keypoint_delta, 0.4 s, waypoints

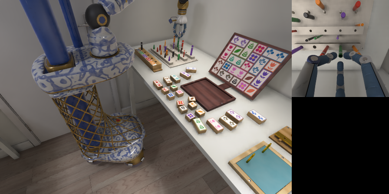R 247 400 1170, 0 100 0, 8 0 100, 20, tips 0 -18 146, 15 9 146, -16 9 146. Base. Camera 1312, -1 65 76, 100 2 0

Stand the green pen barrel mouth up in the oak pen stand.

R500523500499500496500500505t500498501i502501501m498501501
